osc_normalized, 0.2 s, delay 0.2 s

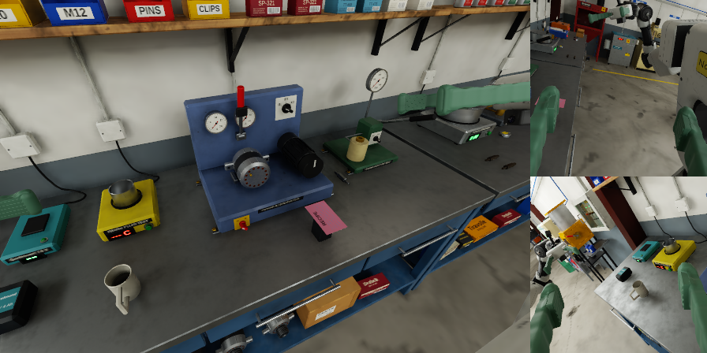R 362 -385 457, 51 85 -17, 76 -53 -39, 124. L 377 158 390, -17 -98 -8, -98 16 8, 124. Camera 140 -34 590, 72 -31 -62, -40 -92 0

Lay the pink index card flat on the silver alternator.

[0.133, -0.002, -0.260, -0.007, 0.019, -0.158, -1.00, 0.000, 0.000, 0.000, 0.000, 0.000, 0.000, -1.00]
